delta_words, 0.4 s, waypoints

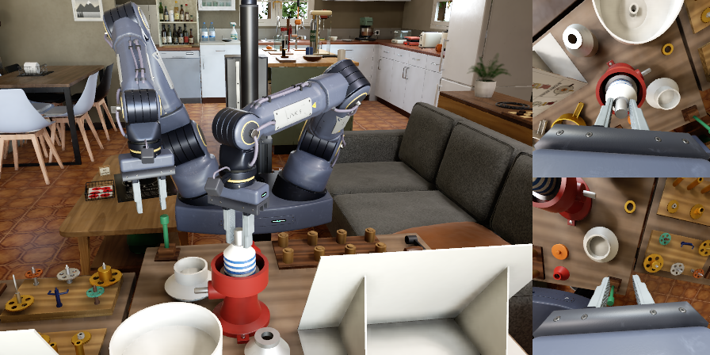R -256 411 893, 0 100 0, -92 0 -39, 40. L -52 423 763, 0 100 1, -87 0 49, 28. Base. Camera 614, 0 36 93, 100 0 0

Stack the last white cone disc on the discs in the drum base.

R right 0 tipaway 0 L cw 1 open 14 B501500500
